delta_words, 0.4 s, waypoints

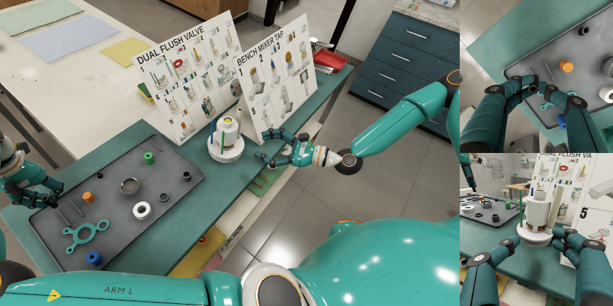R 139 578 461, -89 24 38, 35 -15 92, 50, tips 0 -34 146, 12 33 147, -12 33 146. L -411 581 268, 1 100 1, 96 -1 27, 4, tips 0 10 145, 12 -11 146, -12 -11 146. Base. Camera 666, 5 80 59, 100 -6 0

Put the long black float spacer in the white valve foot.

R right 0 open 1t500500499i500500500m500500500 L right 121 up 54 away 73 ccw 16 close 4t500491495i500507497m500507497 B500500500
